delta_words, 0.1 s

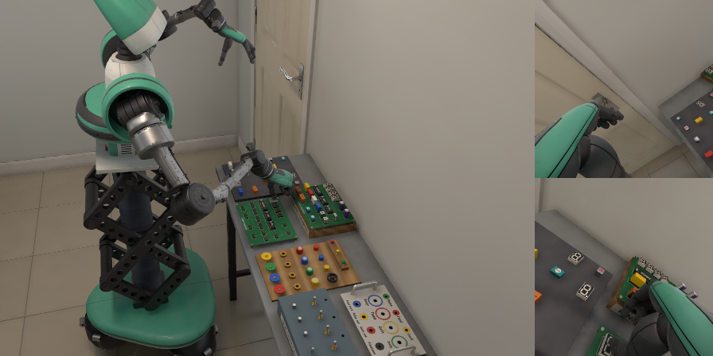R 76 1087 1394, 3 100 8, 96 -5 28, 19, tips 15 23 124, 15 70 125, 7 44 74, -10 40 66, -22 39 59. L -94 729 1718, 0 100 0, -96 0 -27, 96, tips 15 12 123, 21 -106 124, 4 -106 125, -13 -107 122, -28 -104 102. Base. Camera 1119, 1 59 81, 100 -2 0

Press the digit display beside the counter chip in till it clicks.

R left 2 down 13 near 2 tipaway 0t500501500i500500500m500500500r500500500l500500500 L right 0 B500500500
